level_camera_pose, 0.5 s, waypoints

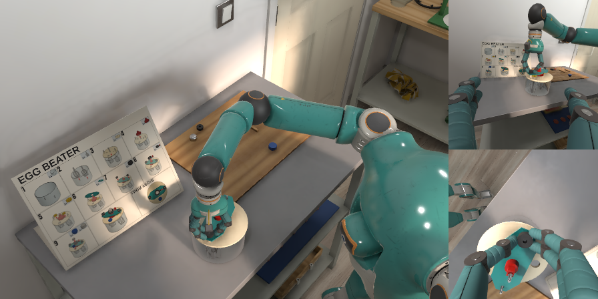R -37 1028 697, 0 100 -1, -100 0 -7, 16, tips 0 -16 145, 12 17 147, -12 16 147. L 63 972 425, -49 7 87, 87 0 49, 126, tips 0 75 145, 12 -74 147, -12 -74 147. Base. Camera 1170, 0 72 70, 100 0 0
R491757424500600499400500493016t500500500i500500500m500500500 L516743356451507587587500549126t500500500i500500500m500500500 B500500500

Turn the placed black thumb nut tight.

R491757423500600500454500589001t500508497i500494498m500493497
